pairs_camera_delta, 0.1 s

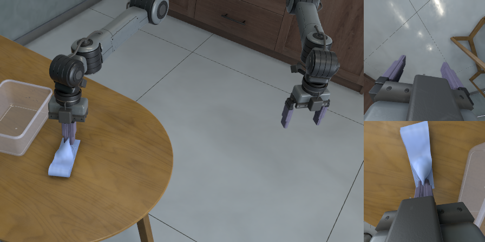R -309 48 1303, -10 84 53, -99 -10 -3, 3. L 354 -1 1406, -9 73 67, -97 9 -23, 94. Base. Camera 963, 9 -73 -67

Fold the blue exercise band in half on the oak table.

R: position x=+0 y=+1 z=+1 rotation rx=+0.0 ry=+0.4 rz=+0.4 grip=+40 | L: position x=+0 y=+0 z=+0 | base forward=+0 left=+0 turn_left=+0.0
